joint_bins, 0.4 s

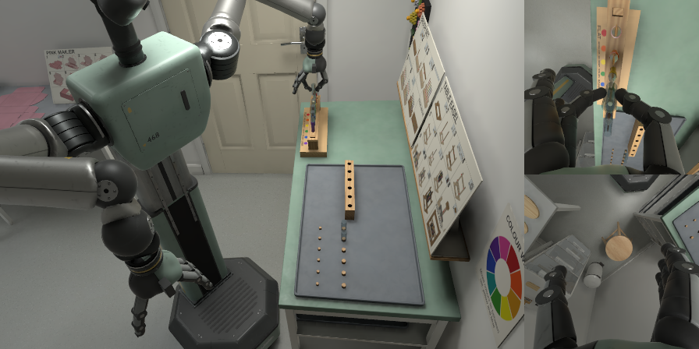R joints 138 43 -131 112 -73 29 61, 488 -273 424, 0 0 -100, 0 100 0, 126, tips 0 -75 145, 23 74 147, 0 74 147, -23 74 147. L joints 66 133 -102 100 -60 11 -84, 22 692 226, -4 -2 -100, 79 61 -5, 11, tips 0 14 144, 23 -81 144, 0 -15 146, -23 -78 145. Torso joints 931. Base. Camera 932 -333 1114, -57 43 -70, 69 71 -12

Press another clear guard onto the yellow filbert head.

128 128 128 128 128 128 128 255 128 128 128 128 128 128 128 128 128 128 128 128 136 122 114 123 135 123 127 0 128 128 128 128 128 128 128 128 128 128 128 128 127 128 128 128
